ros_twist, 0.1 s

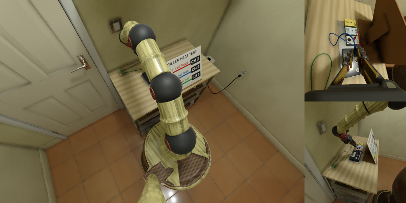R 649 -310 178, -39 -55 -74, -92 17 36, 12. Base. Camera 32 152 957, 35 -27 -90, -60 -80 0

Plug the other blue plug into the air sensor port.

twist: {linear: {x: -0.046, y: -0.202, z: 0.006}, angular: {x: -0.61, y: -0.03, z: -0.36}}
gripper: {position: 0.000}
cmd_vel: {linear: {x: 0.000, y: 0.000}, angular: {z: 0.00}}
